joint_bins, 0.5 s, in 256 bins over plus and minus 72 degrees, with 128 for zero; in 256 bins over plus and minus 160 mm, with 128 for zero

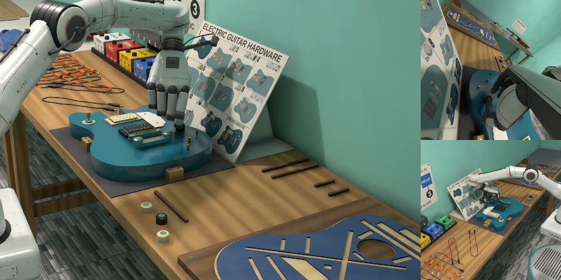R joints -30 49 55 -79 142 88, 621 209 864, -3 -6 -100, -42 -91 7, 15, tips 24 41 155, 24 93 157, 9 62 105, -14 57 91, -30 56 82. Torso joints 381. Base. Camera 3 -1236 1520, 40 82 -41, 90 -43 2

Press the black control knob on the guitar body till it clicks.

128 124 133 136 119 136 9 128 130 128 128 123 128 128 128 129 128 127 128 128 128 128 128 128 128 128
